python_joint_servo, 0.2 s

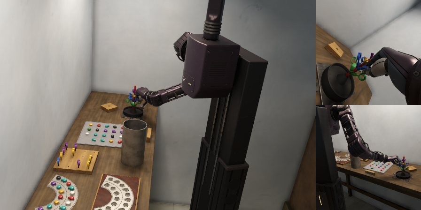R joints -48 26 19 105 -53 -64 97, 152 -545 958, 0 -66 -75, 37 -70 62, 0, tips 13 31 105, 14 44 106, 6 36 57, -9 35 51, -18 34 46. Torso joints 861. Base. Camera 683 1199 1740, -32 -86 -41, -95 31 10
arm.servo_j([-0.830, 0.456, 0.326, 1.836, -0.917, -1.110, 1.696])
arm.gripper.move(0.000)
arm.move_thumb(0.013, 0.031, 0.105)
arm.move_index(0.014, 0.044, 0.106)
arm.move_middle(0.006, 0.036, 0.057)
arm.move_ring(-0.009, 0.035, 0.051)
arm.move_little(-0.018, 0.034, 0.046)
torso.move(0.861)
base.move(0.000, 0.000, 0.000)

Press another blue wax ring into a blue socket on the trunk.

arm.servo_j([-0.829, 0.457, 0.327, 1.833, -0.917, -1.108, 1.697])
arm.gripper.move(0.010)
arm.move_thumb(0.013, 0.025, 0.104)
arm.move_index(0.012, 0.059, 0.105)
arm.move_middle(0.006, 0.036, 0.060)
arm.move_ring(-0.009, 0.035, 0.053)
arm.move_little(-0.018, 0.034, 0.047)
